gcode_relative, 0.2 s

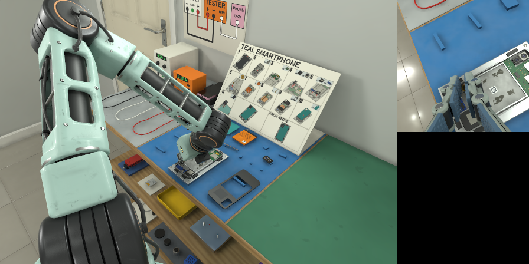R 509 49 51, 45 42 -79, 69 -72 0, 8. Base. Camera -120 -171 647, 77 21 -60, 26 -96 0

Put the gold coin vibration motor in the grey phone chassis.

G91 G1 X-1.2 Y4.9 Z-9.8 A0.0 B0.0 C0.0 S5.8
